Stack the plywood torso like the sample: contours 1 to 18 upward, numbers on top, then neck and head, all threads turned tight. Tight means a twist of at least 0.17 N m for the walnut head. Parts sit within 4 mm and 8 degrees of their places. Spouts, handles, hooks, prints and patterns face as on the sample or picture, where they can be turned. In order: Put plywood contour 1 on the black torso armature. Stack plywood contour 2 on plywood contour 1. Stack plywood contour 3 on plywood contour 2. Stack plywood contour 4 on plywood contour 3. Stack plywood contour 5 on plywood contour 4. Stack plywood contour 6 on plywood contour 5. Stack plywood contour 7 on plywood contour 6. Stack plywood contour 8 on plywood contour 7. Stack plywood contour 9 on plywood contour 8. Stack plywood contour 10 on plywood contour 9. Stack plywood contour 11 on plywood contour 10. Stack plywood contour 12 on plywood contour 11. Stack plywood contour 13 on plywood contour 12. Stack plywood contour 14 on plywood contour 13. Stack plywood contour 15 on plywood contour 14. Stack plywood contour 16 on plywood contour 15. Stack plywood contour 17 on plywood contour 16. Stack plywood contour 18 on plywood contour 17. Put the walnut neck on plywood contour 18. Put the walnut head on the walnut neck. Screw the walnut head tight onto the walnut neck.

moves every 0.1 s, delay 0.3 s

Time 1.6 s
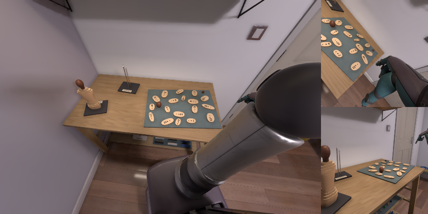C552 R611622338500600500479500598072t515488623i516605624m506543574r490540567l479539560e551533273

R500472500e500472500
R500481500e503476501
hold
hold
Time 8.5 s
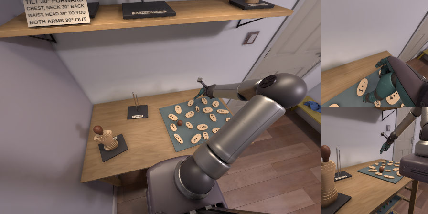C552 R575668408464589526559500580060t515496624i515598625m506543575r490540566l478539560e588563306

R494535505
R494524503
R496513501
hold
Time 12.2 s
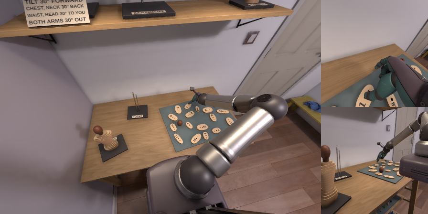C552 R569686412463589527559500581056t515498625i515596625m506544574r490540566l479539560e599585312

R510500492
R503513496
R499518499
R497517501
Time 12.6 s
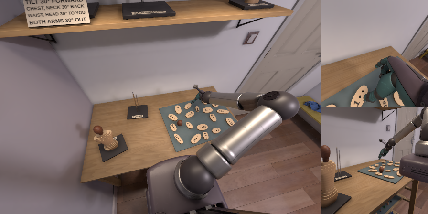C552 R573680410463589527559500581058t514497625i515597626m506544574r490540566l479539560e599579308

hold
hold
R499501499
hold
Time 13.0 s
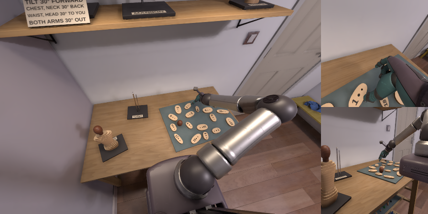C552 R573686409463589527559500581058t514497625i515597626m506544574r490540566l479539560e601585308

hold
hold
R499495498
R498491495500501500500
R493483485500503500500
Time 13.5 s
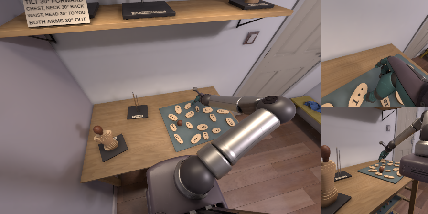C552 R573686410463589527559500581058t514497625i515597626m506544574r490540566l479539560e602585308

R488479475500506500500
R485482472500507500500e506489480
R485490474500507500500
R486504483500506500500
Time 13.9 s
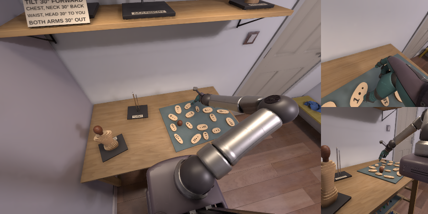C552 R571683406464589528561500579058t514497625i515597626m506544574r490540566l479539560e602581306

R488514490500505500500
R490518496
R493516500
R496510500
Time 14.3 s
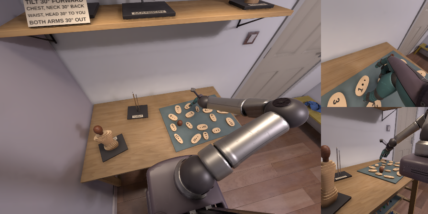C552 R567682400466589530567500574058t514497625i515597626m506544574r490540566l479539560e604583303

R498505500500501500500
hold
hold
hold
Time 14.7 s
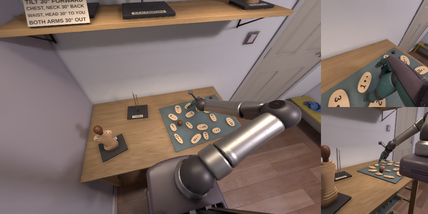C552 R566686400467589531568500573058t514497625i515597626m506544574r490540566l479539560e605587305

R495507503
R491514507
R488520509
R489522509e501526514
R492520506
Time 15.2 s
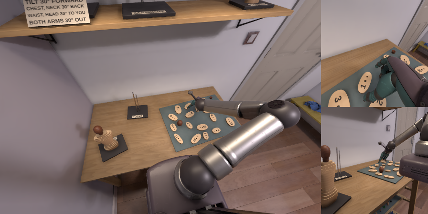C552 R565687400467589531569500573058t514497625i515597626m506544574r490540566l479539560e605587306

R495517503t501504500i500495500
R497513501t501510500i500489500
R498510500t500510500i500489500
R499506500t500501500i500499500
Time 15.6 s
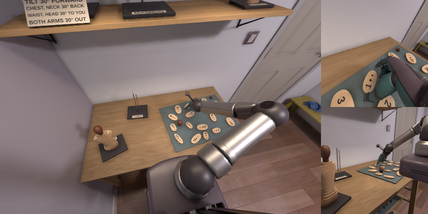C552 R562694403467589531568501573058t514497625i515597626m506544574r490540566l479539560e605596311

Rt500506501i501494501m500500499r500501499l500500499
Rt500514500i501487500m500500497r500500497l501500497
Rt500517500i501483500
Rt500517500m500500497r500500497
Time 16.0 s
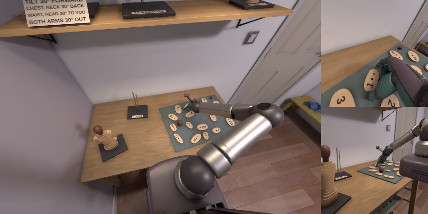C552 R562697404467589531569500573050t515502625i515590625m506544574r490540566l479539560e605599312

R499499499t500518499i500483499m500500497r500500497l501500498
R499495499m500500497l501500498
R499490499m500500497r500500497l500500498
R500481499m500500497l500500498
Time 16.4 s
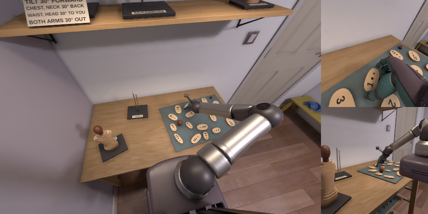C552 R562697404467589531569500573048t515503625i515589626m506544571r490540563l479539557e605599312

R500476499i502483500m500500497r500501497l500500498
R500479499
Rm500500497l500501498
hold
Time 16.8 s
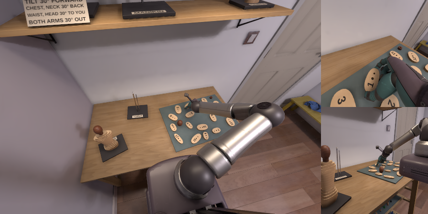C552 R561694404467589531569500573048t515504624i514589625m506544567r490540559l479539554e604594311

Rm500501498r499501499
hold
Rt502517500r500501499l500501499
R499497499
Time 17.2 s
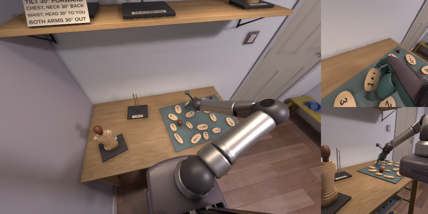C552 R561690404467589531569500573048t515504624i515589625m506544563r490541557l479540552e603591310

R497491498
R492482497501501500500t501517500r500501499l500501500e497489498
R481470495501503500500e491479500
R469460493500506500500e485472503
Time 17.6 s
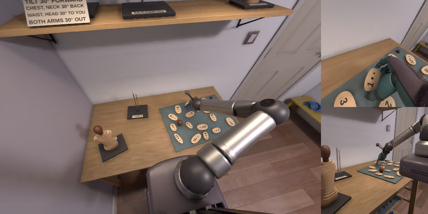C552 R561689404467589531569500573048t516504624i515589625m506545563r490542556l478541551e603591310

R458455491500509500500e477468509
R450456489500510500500e472469514
R446459487500512499500e468472518
R444461486499513499500e464475521
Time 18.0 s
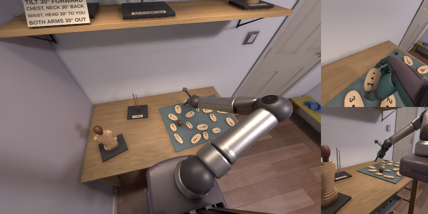C552 R555681403468589533571500570048t516504625i515589626m506545563r490542556l478542551e601586310

R443463486499514500500e461478523
R442464486499514500500e458480525
R441465486500514500500e456483526
R440466486500514500500e453486526
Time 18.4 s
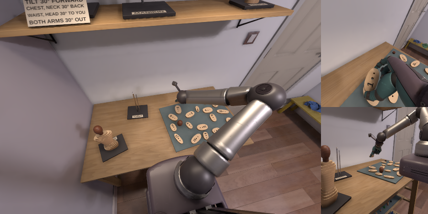C552 R537666399474589537581500558048t516504625i515589626m506545563r490542556l478542551e589574317

R440466486500515500500e451489526
R440467486499515500500e448492525
R440467486499515500500e447494523
R440467486500514500500e445496521
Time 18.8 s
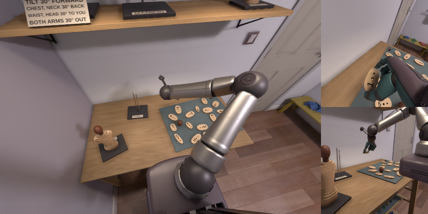C552 R518656395480589541590500544048t516504625i515589626m506545563r490542556l478542551e574570325

R439469485500514500500
R439471485500513500500
R437475486500513500500
R437479487500512500500e432497508
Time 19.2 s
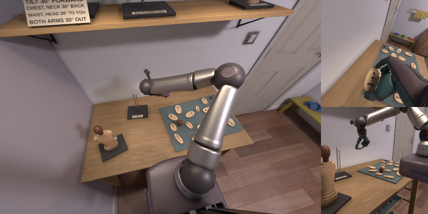C552 R499645391486589543596500529048t516504625i515589626m506545563r490542556l478542551e558568332

R439487489500510500500e430494501
R444493491500508500500e435496498
R456498494e449500497
R469500497e465502498
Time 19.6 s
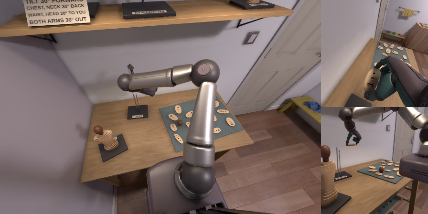C552 R480639387493589544599500516048t516504625i515589626m506545563r490542556l478542551e537567335

R483501499e480502498
hold
hold
hold
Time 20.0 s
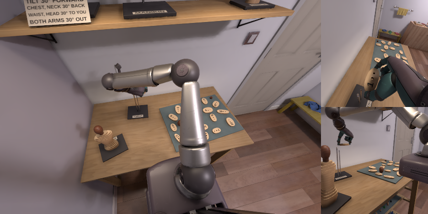C552 R468638386495590544599500512048t516504625i515589626m506545563r490542556l478542551e525567335

hold
hold
hold
R503499500
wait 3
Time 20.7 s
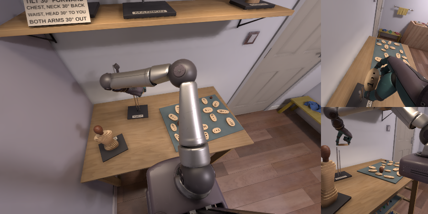C552 R467638386494590544599500512048t516504625i515589626m506545563r490542556l478542551e523567334

hold
R496499501
R490499503
R483501506
R478502508500499500500
R478503508
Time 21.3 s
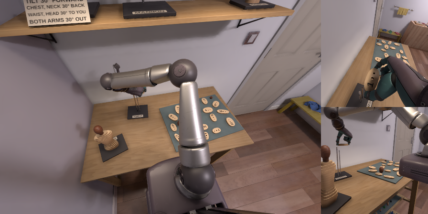C552 R467638386494589544599500512048t516504625i515589626m506545563r490542556l478542551e523567334

R481504506
R487504504
R492505503500500501500
R496506502500500502500
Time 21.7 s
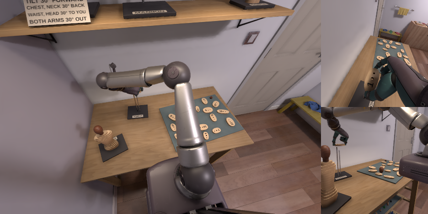C552 R461639389494590544599500512048t516504625i515589626m506545563r490542556l478542551e517570335

R499507500500500503500
R502508500500500504500
R503508499500500504500
R503509499499500503500
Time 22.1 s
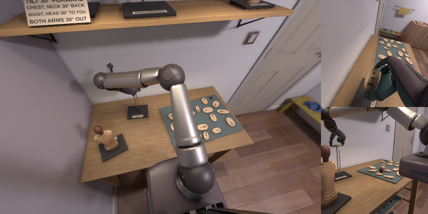C552 R457641390493590544599501513048t516504625i515589626m506545563r490542556l478542551e514573336

R502509499
R501510499500500499500
R500510499501500496500
R500512499501500495500
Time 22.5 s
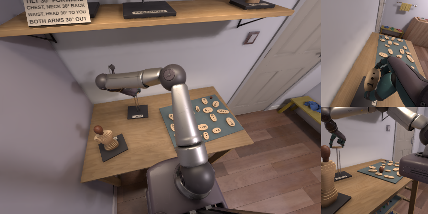C552 R457644390490590543599505513048t516503625i515589626m506545563r490542556l478542551e515573337

R500514499
R500522499
R501530499500500499500
R501540499
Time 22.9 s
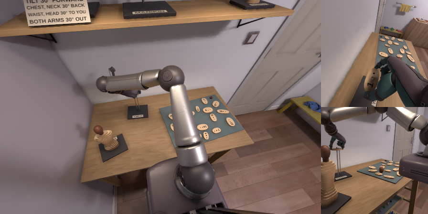C552 R457647390493590544599502513048t516503625i515589626m506545563r490542556l478542551e514575338

R501548499
R501553499
R501556499
R501556499
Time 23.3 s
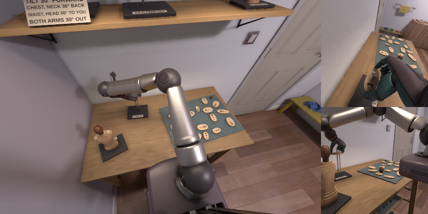C552 R457658390495590544599500512048t516503625i515589626m506545563r490542556l478542551e510582340

R501557499
R501556499
R501555499
R502545499e491531505
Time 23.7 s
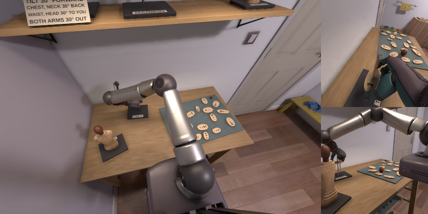C552 R457674390495590544599500512048t516503625i515589626m506545563r490542556l478542551e508589343

R501533499t500514500i500487500e495525504
R501520499t500505500i500496500
R501511499t500499500i500501500
R501505499t500497500i500503500
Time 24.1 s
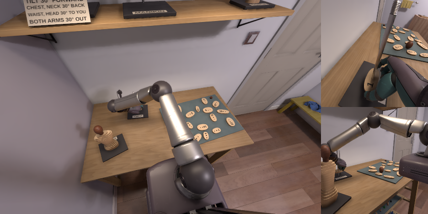C552 R457693390495590544599500512048t516503625i515589626m506545563r490542556l478542551e504601345

Rt500495500i500505500
Rt500486499i500514499m500499505r500500503l501498502
Rt499485498i500512499m500498507r500499504l500499503
Rt499490498m500499509r500498507l501498505
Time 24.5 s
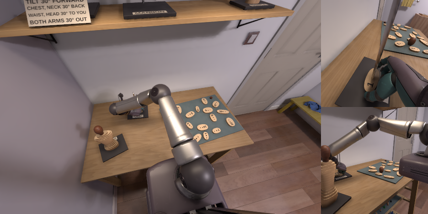C552 R457697390495590544599500512051t516502624i515591625m506545563r490542556l478542551e504604345

Rt500499500m500500506r500500504l500499503
Rt500502501m500501504r500500504l501498503
Rr500500502l501499503
R501498498t500501500
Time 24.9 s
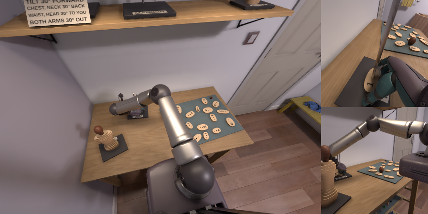C552 R457697390495590544599500512072t515487623i515604624m506543571r490541561l478540555e504604345

R503494491m500500501r500500502l500500502
R506488481500502500500r500500502
R512480467500506500500l500500501
R520473456500511500500r500499501
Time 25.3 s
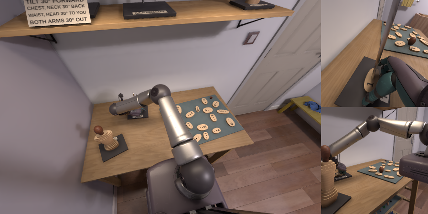C552 R457697390495590544599500512070t515489623i515604624m506544574r490541564l479539558e504604345

R532470453501515500500
R545470456500518500500t500508501i500492501
R556475466500520500500t500514501i500485501
R564479477500522500500i500486501
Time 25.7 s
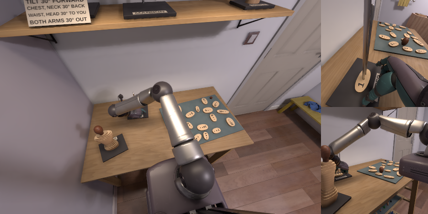C552 R461691380497590544600500505070t515489623i515604624m506544574r490541566l479539559e508596345

R569484488500524500500i500488500
R572488495500525500500t500503499i500495500e550486502
R573491501500526499500t500502498i500496500e551490501
R573493505500526499500t500505500i500499500
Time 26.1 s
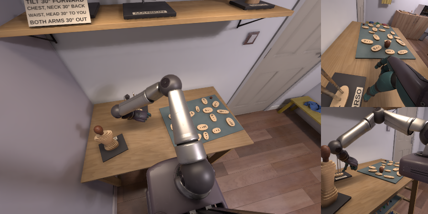C552 R478683370507589544599501484049t515503627i515589626m506544574r490540566l479539559e520588345

R573494508500526499500t500504500i500494500m500500499r500500499
R573495509500526500500t500503500i500497500m500500501r499500500
R573496510500525500500t500503500m500500501
R573496510500524500500t500503500m500500501e548495491
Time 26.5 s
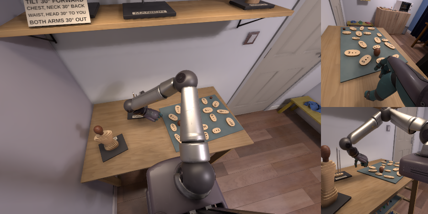C552 R498681370517589542592500461043t515506625i515585626m506544574r490540566l479539559e532585345

R573498510500523500500t500503500e546498490
R573500510500522500500t500503500i500495500m500500499e544500489
R572505511500520500500t500509499i501489499m500500497r500501498l500501498e540503490
R569509511500518499500t500502500i500497500m500500499r501500500l500501500e535507492
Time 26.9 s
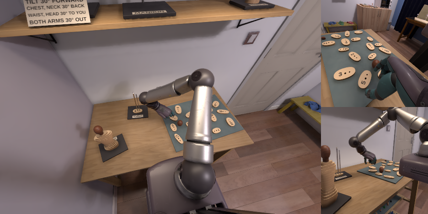C552 R521679373528589535577500437038t515510625i515581626m506544575r490540566l479539559e547582343

R557515510501514499500t500499500i500505500l500500501
R543518508501509500500r500500501
R526516505500505500500m500500501
R514512503
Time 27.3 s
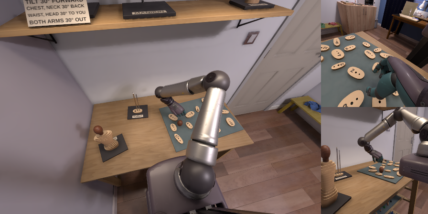C552 R547681377536589527559500419029t515515624i516575625m506544573r490540565l478539559e563583339

R506507501
hold
hold
hold
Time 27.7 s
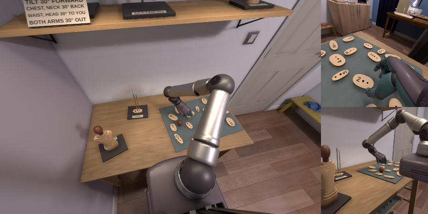C552 R556686379538589524554500416035t515512625i515581625m506544574r490540566l478539560e566587340

hold
hold
hold
R499500499
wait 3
R504507502
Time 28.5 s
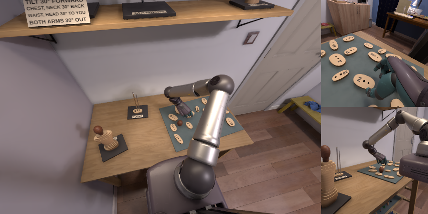C552 R556687379538589524554500416035t515512625i515581625m506544574r490540566l478539560e566587340

R509514505
R512520507
R512522506
R509520505
R505518503501500500500t500507500i500494500
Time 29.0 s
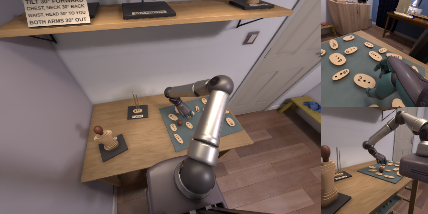C552 R557689380538589524554500416035t515512625i515581625m506544574r490540566l478539560e566588340

R503513501t500502500i500497500
R501510500t500507499i500494499m500500499r500500499l501500499
R500506499t500504500i500496500m500500501r500499500
Ri500496500m500500501r500500501
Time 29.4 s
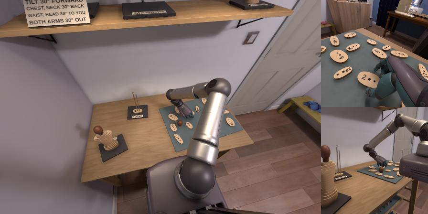C552 R560695382538589524554500416034t515513625i515581625m506544574r490540566l478539560e566593342

R500501499t499500500i500499500
Rt500506499i501493499m500500498r500501499l500500499
Rt500513498i501487498m500500497r500500497l500500497
R500500499t500516497i501484497m500500497
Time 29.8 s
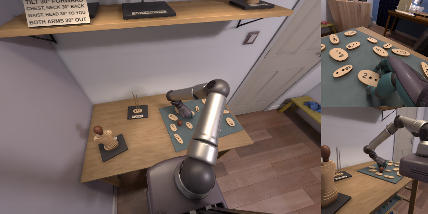C552 R560698382538589525554500416026t516519624i515576625m506543575r490540566l479539559e566595343

R501496499t500516497m500500497r500500497
R501491499t501519496i502484497m500500497r500500497l501501498
R500482499m500500497l501501498
R500475499m500500497r500500497l501501498
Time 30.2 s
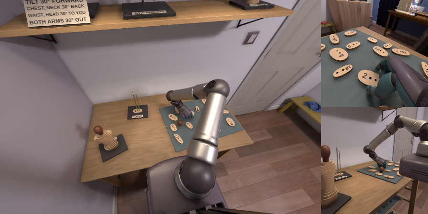C552 R560698382538589525554501416024t515519624i515573625m506544572r490540563l479539556e566594342

R500479499t501514497i502485497m500500497r500500497l500500498
Rt500509499i500490499m500500497l500500498
Rt500507499i500492499m500500497r500501497l500500498
R500498499m500500497l500501498
